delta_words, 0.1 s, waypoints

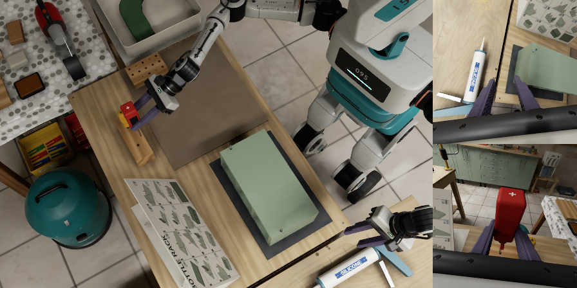R -343 1368 667, -75 50 -43, -50 0 87, 42. L 343 1383 281, -47 88 2, -69 -38 61, 44. Base. Camera 1628, -4 92 39, 100 5 0

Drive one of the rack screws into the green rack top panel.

R right 33 up 4 near 23 cw 1 tipleft 1 close 10 L right 0 tipaway 0 close 1 B500500500
